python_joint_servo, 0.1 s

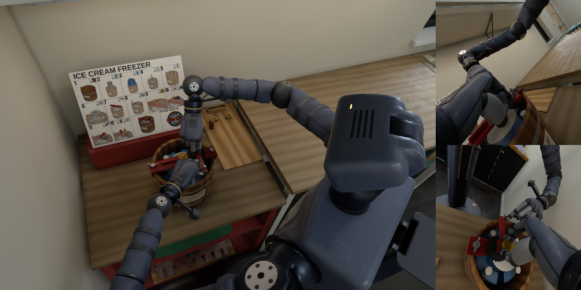R joints 78 24 -76 70 114 -92 -84, 530 -68 253, 0 0 -100, -65 76 0, 20, tips 15 29 124, 24 64 125, 6 63 125, -10 40 61, -21 40 55. L joints 55 48 -78 110 136 -17 -75, 461 -9 235, 14 -66 -74, -17 72 -67, 0, tips 21 -44 80, 18 -48 125, 6 -44 74, -10 -40 67, -22 -39 60. Torso joints 725. Base. Camera 101 396 1063, 36 -51 -78, -76 -64 6
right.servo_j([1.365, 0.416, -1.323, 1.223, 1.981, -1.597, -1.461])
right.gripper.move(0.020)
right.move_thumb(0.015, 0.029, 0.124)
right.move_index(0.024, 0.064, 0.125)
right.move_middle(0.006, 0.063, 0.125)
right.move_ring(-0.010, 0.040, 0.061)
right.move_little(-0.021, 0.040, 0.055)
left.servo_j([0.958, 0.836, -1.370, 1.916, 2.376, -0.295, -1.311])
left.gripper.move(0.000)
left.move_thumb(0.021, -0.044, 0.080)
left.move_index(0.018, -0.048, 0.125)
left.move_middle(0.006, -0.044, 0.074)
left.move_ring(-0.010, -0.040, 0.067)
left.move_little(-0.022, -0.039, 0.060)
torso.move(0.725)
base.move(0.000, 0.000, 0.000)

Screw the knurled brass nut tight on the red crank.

right.servo_j([1.355, 0.460, -1.321, 1.286, 1.972, -1.514, -1.344])
right.gripper.move(0.005)
right.move_thumb(0.016, 0.040, 0.121)
right.move_index(0.022, 0.059, 0.123)
right.move_middle(0.005, 0.057, 0.123)
right.move_ring(-0.010, 0.040, 0.059)
right.move_little(-0.021, 0.040, 0.053)
left.servo_j([0.957, 0.835, -1.370, 1.915, 2.376, -0.294, -1.312])
left.move_thumb(0.022, -0.045, 0.081)
left.move_index(0.017, -0.049, 0.125)
left.move_middle(0.006, -0.043, 0.075)
left.move_ring(-0.010, -0.040, 0.066)
left.move_little(-0.022, -0.039, 0.061)
